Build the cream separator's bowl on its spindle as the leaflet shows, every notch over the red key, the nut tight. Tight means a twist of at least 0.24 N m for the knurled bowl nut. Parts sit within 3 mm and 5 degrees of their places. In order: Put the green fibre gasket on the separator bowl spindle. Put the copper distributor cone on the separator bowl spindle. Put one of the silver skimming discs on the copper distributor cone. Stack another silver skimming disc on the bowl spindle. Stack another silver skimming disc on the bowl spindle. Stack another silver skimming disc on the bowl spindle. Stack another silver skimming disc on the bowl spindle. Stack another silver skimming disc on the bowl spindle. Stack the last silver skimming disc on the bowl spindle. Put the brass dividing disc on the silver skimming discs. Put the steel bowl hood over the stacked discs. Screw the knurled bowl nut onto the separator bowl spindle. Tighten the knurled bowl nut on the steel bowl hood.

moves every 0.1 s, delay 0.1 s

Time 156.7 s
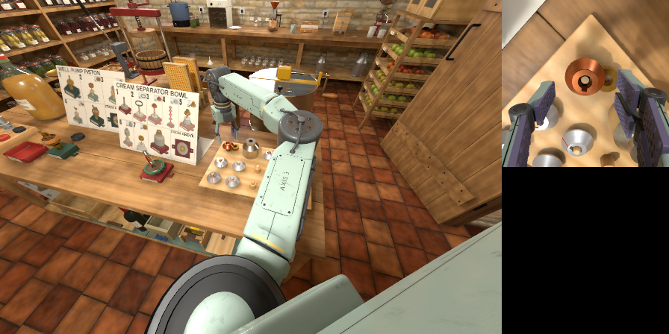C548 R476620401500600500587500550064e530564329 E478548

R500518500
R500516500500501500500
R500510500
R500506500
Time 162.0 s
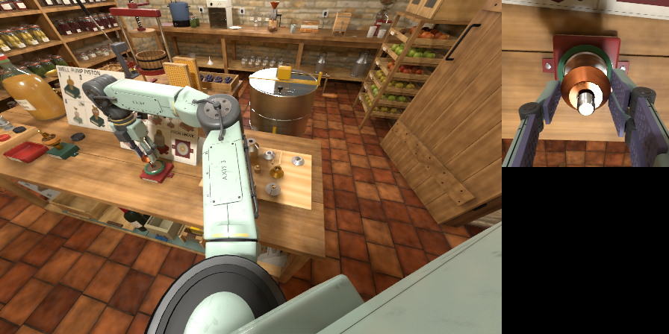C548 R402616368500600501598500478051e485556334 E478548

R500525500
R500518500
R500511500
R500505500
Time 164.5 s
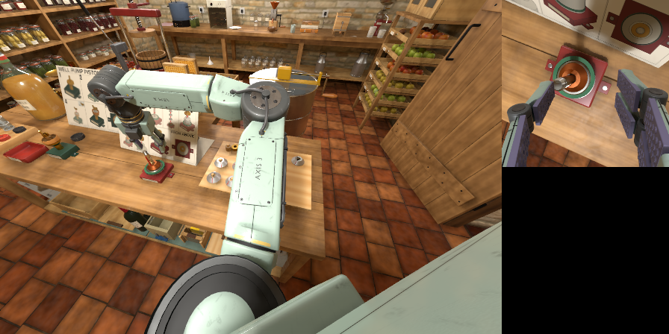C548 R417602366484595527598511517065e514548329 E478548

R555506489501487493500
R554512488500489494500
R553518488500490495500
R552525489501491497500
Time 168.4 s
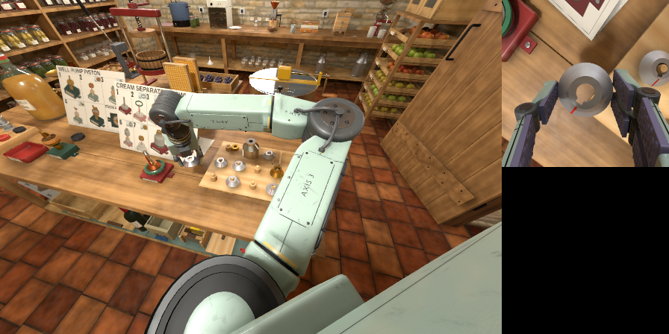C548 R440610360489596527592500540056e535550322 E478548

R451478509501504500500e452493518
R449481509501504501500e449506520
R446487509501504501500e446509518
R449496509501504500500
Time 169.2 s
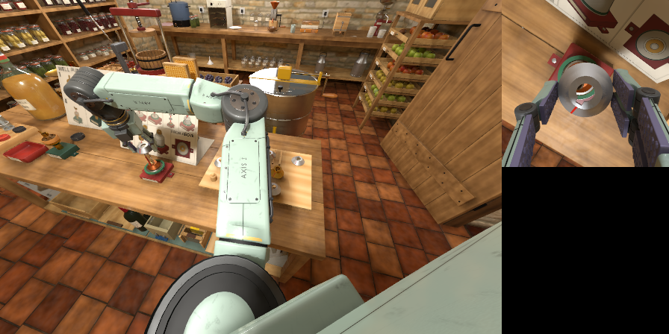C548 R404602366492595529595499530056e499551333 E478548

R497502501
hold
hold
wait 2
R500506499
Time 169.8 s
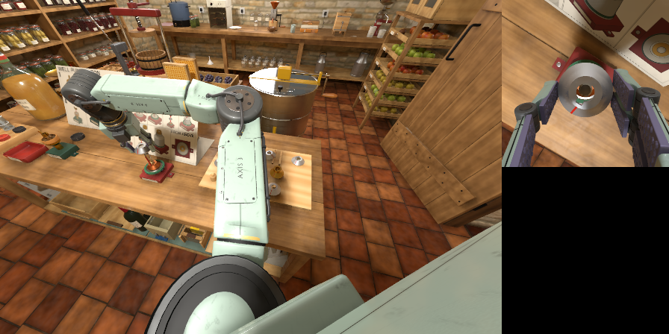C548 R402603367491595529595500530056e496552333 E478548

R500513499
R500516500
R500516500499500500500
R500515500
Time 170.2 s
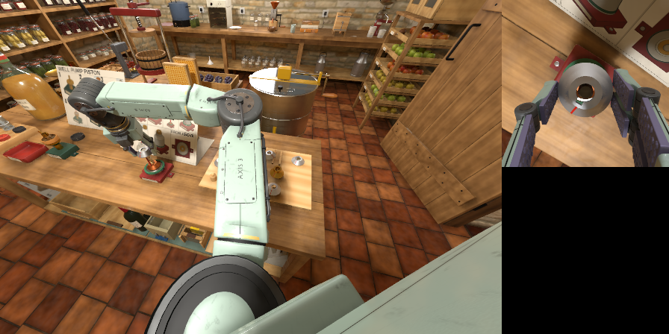C548 R402608367491595529596500530056e496553333 E478548

R500516500
R500518500
R500520500
R500523500
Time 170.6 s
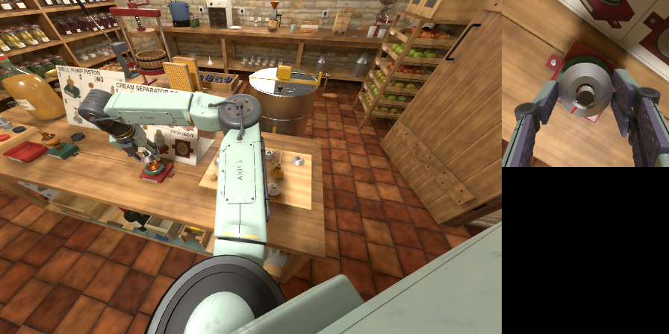C548 R402617367492596528596500530056e496558335 E478548

R500523500
R500519500
R500512499
R500506499
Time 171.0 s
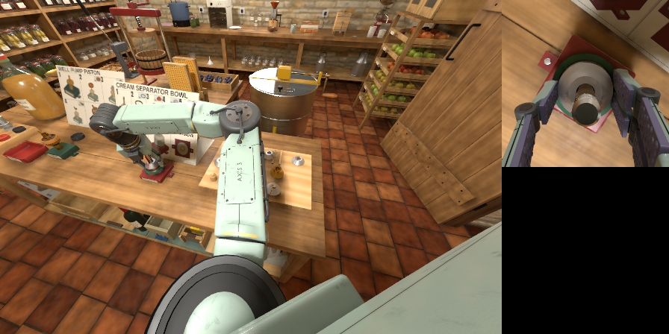C548 R402624367492596528596500530056e496561335 E478548

hold
hold
R500500500500500500510
hold
hold
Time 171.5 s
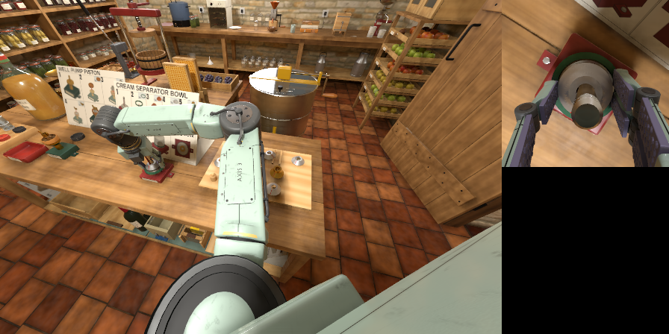C548 R402625366491596528596500530057e496562335 E478548

hold
hold
hold
R500492501
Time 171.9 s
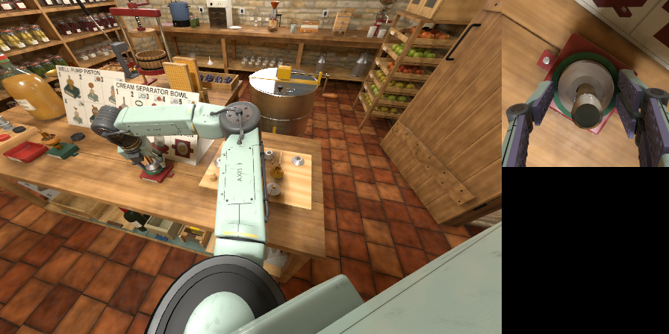C548 R402625366492596528596500530067e496562335 E478548

R500482501
R500468500
R502460499
R509457498500498500500
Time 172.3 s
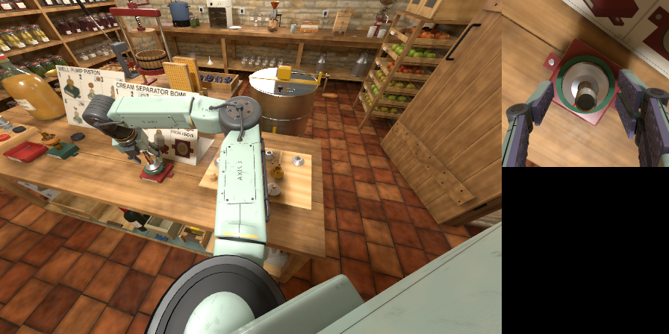C548 R402613366491595528595500530067e497556334 E478548

R520461497500497500500
R534479495501495500500
R545498494501494500500
R550510497500493500500
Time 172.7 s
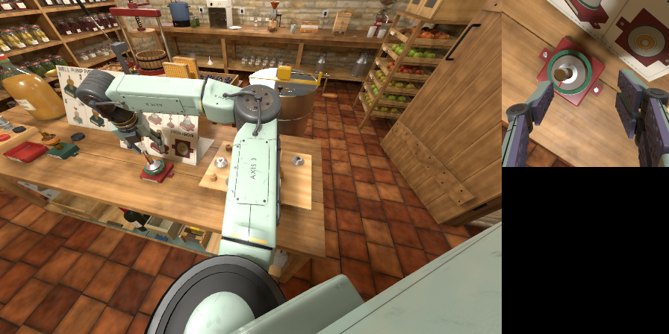C548 R415604364489595529593500536067e511551331 E478548

R551512501500493500500e553513490
R551512506500493500500
R551512510500494500500
R549512513500494500500
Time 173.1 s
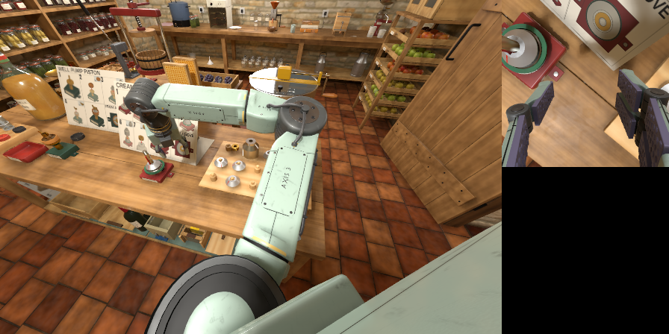C548 R434608366486595529590500544067e527555327 E478548

R549514514500494500500
R548515514501494500500
R547517513501494500500
R542518512500495500500
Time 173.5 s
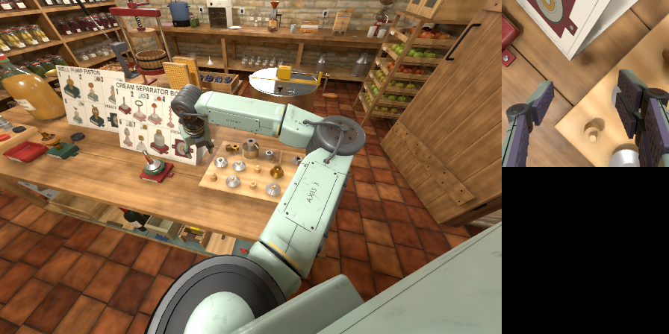C548 R454614371483594529585500552067e546561319 E478548

R537518511500496500500
R528515509500497500500
R519510506500498500500
R509505503500499500500
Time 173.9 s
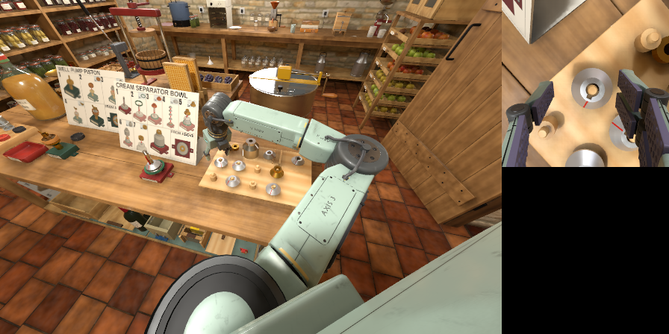C548 R468620375481594527582500557067e556568312 E478548

hold
hold
hold
R500508499
R501517499
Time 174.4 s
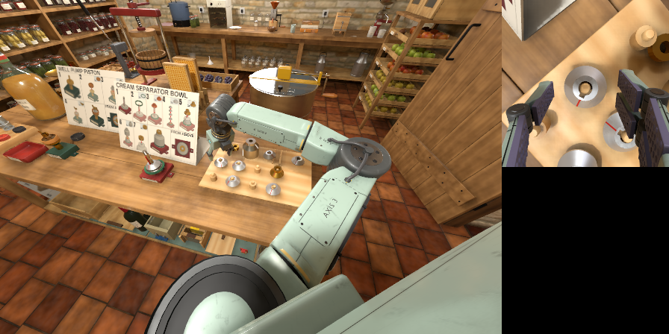C548 R470621376481594527582500557067e558569311 E478548

R501522500
R500520500
R499516499
R500509500
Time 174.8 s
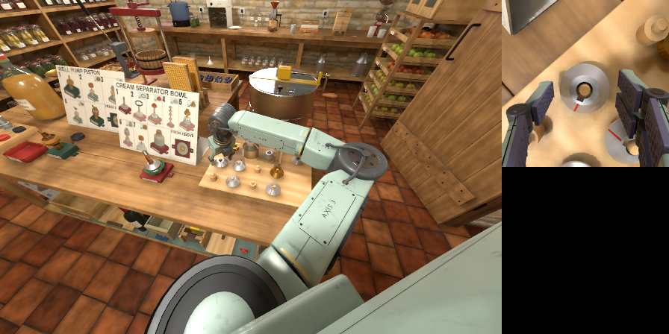C548 R470629376481594527582500557067e558572311 E478548

R500504500
hold
hold
R500500500500500500484
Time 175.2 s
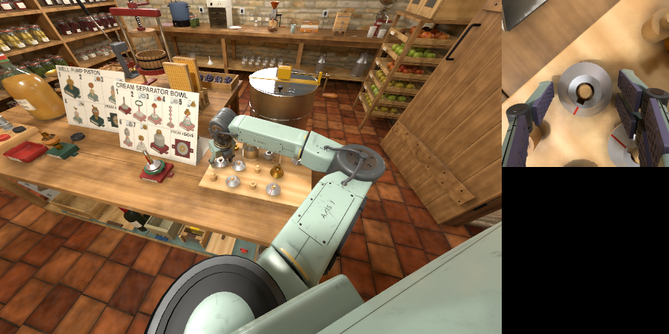C548 R470631376481594527582500557067e558574311 E478548

hold
hold
hold
hold
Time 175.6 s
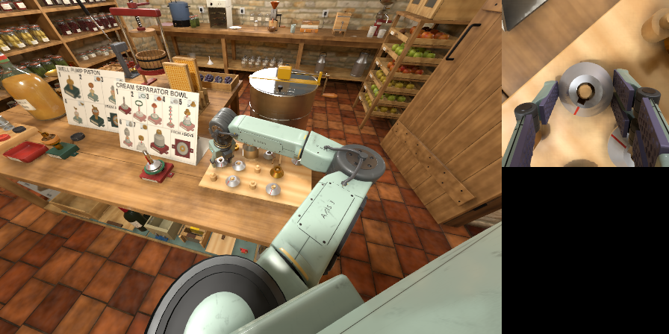C548 R470631376481594527582500557056e558574311 E478548

hold
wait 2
R500492500
R498482499
R492472496500501500500
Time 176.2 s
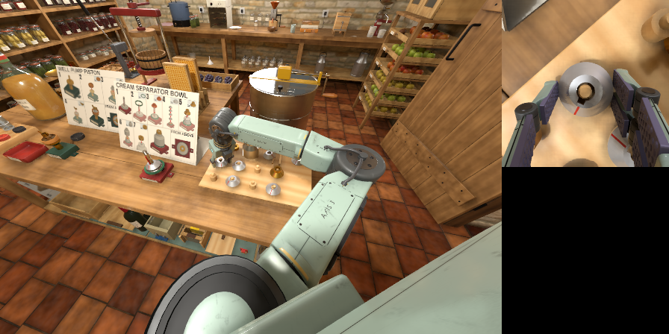C548 R470630376481594527582500557056e558573311 E478548

R483467493500503500500
R469471488500505500500
R459478484500507500500
R454481483500508500500
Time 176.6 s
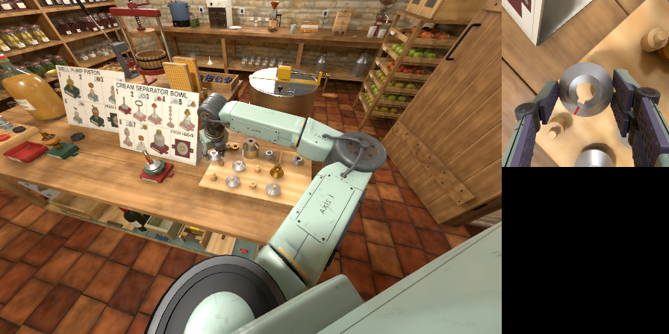C548 R463618373482594528584500554056e554566314 E478548

R454482485500508500500
R452480489500508500500e459484522
R452480493500509501500
R452480496500509501500
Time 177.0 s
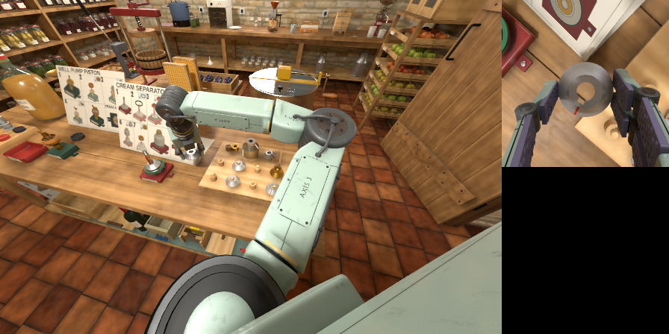C548 R441609366486594530591500542056e534556325 E478548

R451480498500509501500
R451484500500509500500
R449489501500510500500
R452497501501510500500
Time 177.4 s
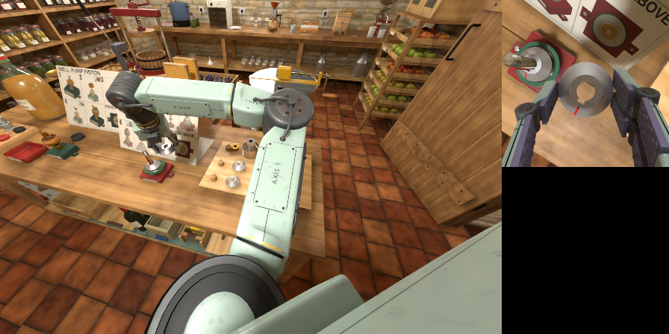C548 R420602366490594531596500529056e511550331 E478548

R456503501501508501500
R468506501501506501500
R479505501501504501500
R490504500
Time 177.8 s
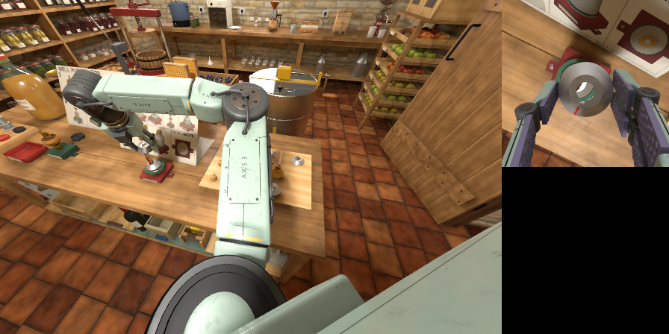C548 R404603366493594533598500519056e498550332 E478548

R497501500
R500500500500500500500
hold
R501501500
R501506501
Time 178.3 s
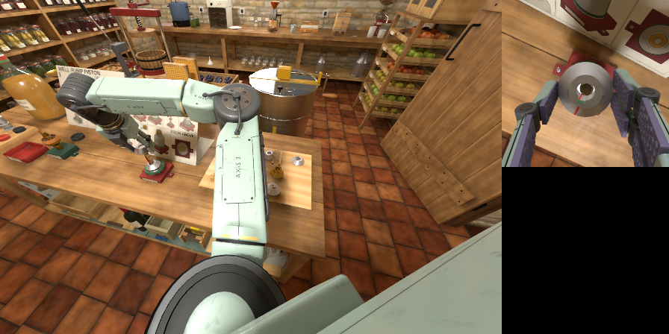C548 R402603366494594533599501517056e495550332 E478548

R500512501
R500515500499500499500
R500516499
R500516500
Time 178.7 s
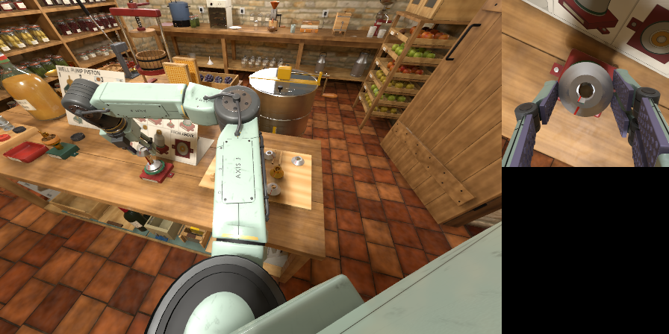C548 R402608366494594533599500517056e495553333 E478548

R500515500
R500517500
R500519500
R500521500
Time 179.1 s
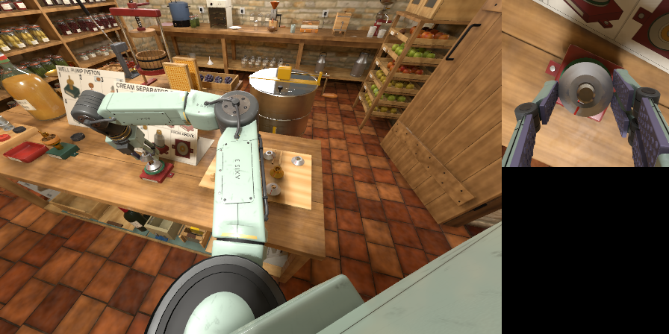C548 R402614366495594532599500517056e495555334 E478548

R500521500
R500517500
R500512499
R500505500
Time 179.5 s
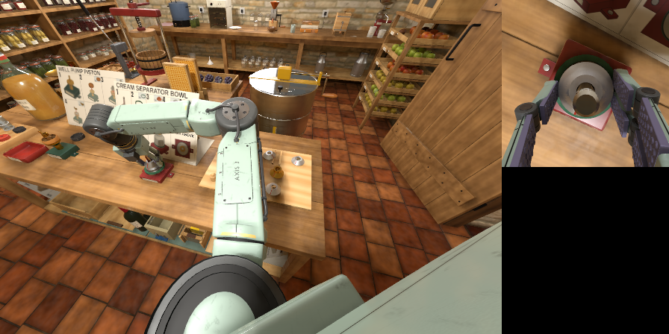C548 R402623366494594532599500517056e495559335 E478548

hold
R500500500
hold
R500500500500500500510
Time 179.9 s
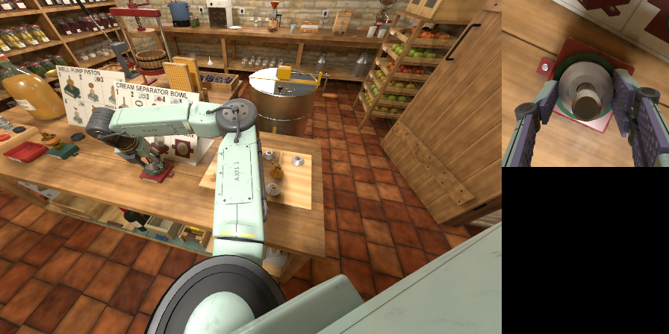C548 R402624366494594532599500517056e495560335 E478548

hold
hold
hold
hold
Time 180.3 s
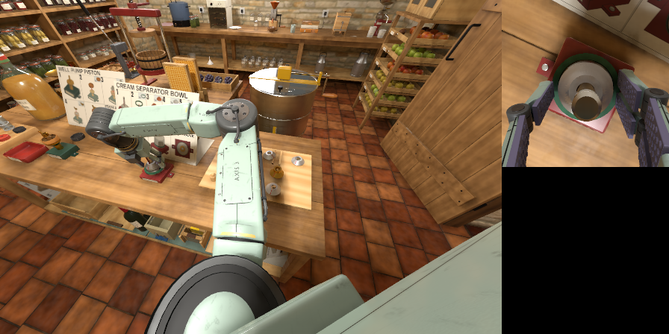C548 R402624366494594532599500517066e495560335 E478548

hold
R500492500
R500482500
R500468500
R502459500
R512457498500501500500
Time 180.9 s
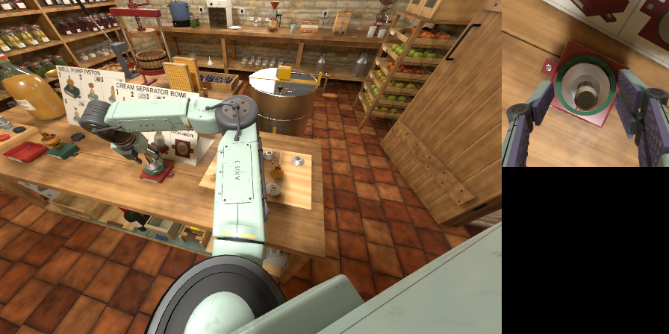C548 R402617366494594532599500517066e495556334 E478548

R524464495
R537481493
R547498491500501500500e546499494
R551508491
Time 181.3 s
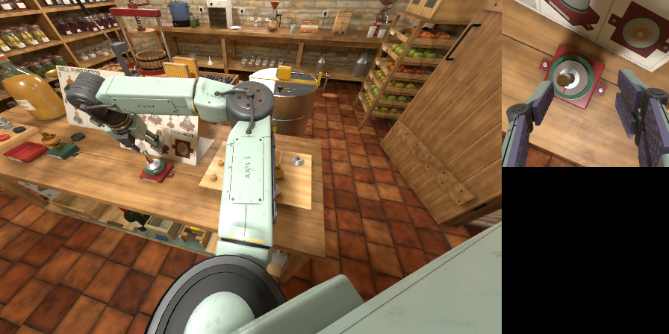C548 R414603364494594533599500516066e509549331 E478548

R552509490499501499500
R551509490498501499500
R553510490499502499500
R552510490
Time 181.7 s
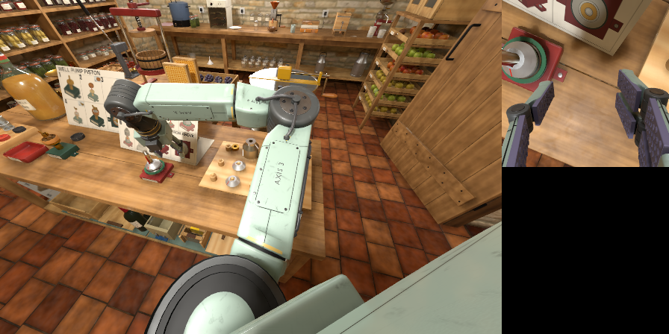C548 R433606360495594533599500515066e525550327 E478548

R551510490499501500500
R552511490
R551511491499501499500
R550514490499502499500
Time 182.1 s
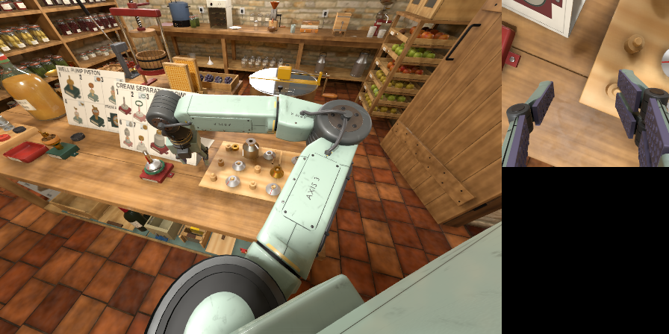C548 R454610356495594532599501513066e546553316 E478548

R548516490
R546519491
R540519493499501499500
R529515495
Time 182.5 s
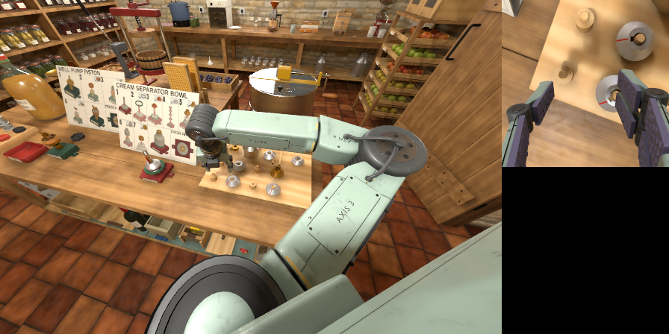C548 R475616352496595532599500512066e563558302 E478548

R519510497499501500500
R509505498
hold
hold
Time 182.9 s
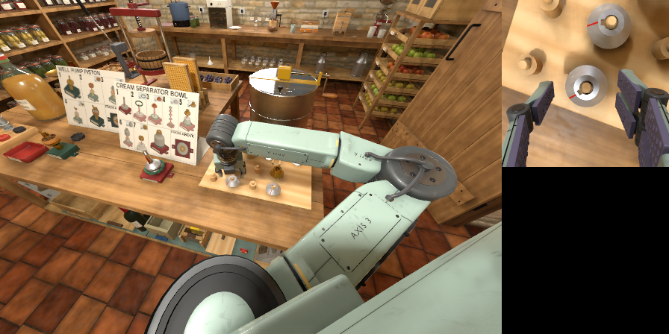C548 R484621350496595531599500510066e569561295 E478548

hold
R500509500e500507502
R500517500e500510503
R500522499e500512503
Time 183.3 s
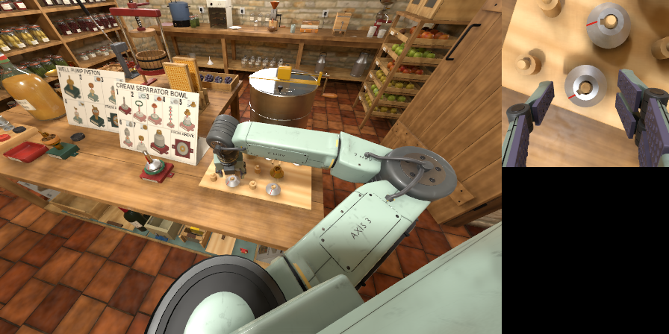C548 R484622350497595531599500510066e569562295 E478548

R500520499
R500516499
R500510500
hold
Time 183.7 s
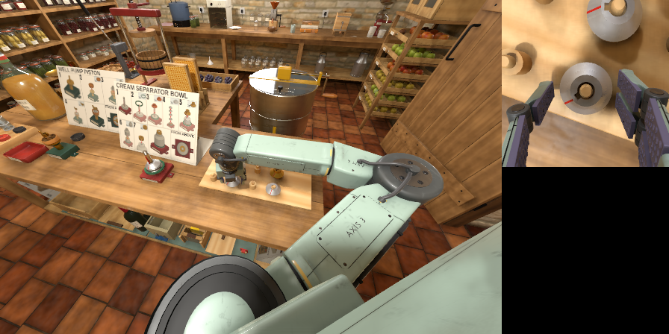C548 R484631350496595531599500510066e569567296 E478548

hold
hold
R501500500500500500484
hold
hold
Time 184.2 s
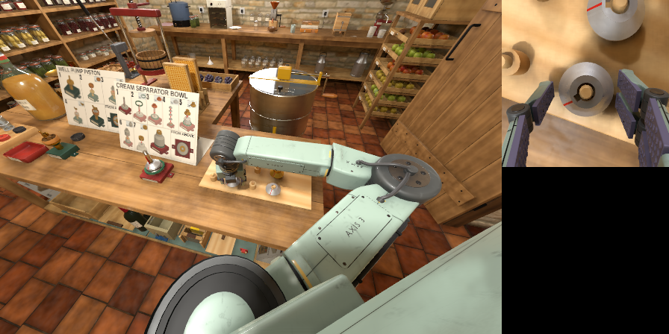C548 R484632350497595531599500510064e570567296 E478548

hold
hold
hold
hold
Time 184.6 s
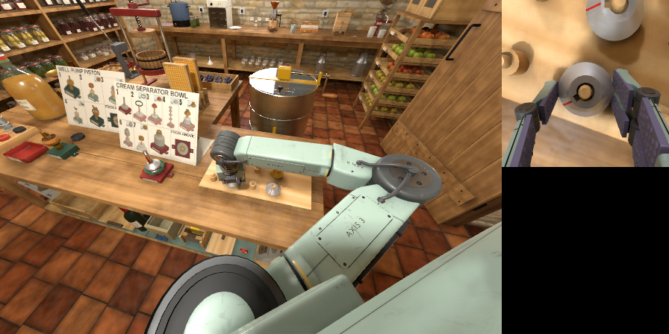C548 R484632350496595531599500510056e570567296 E478548

hold
R500492500
R498482500
R490473502500498500500
R480468504500496500500
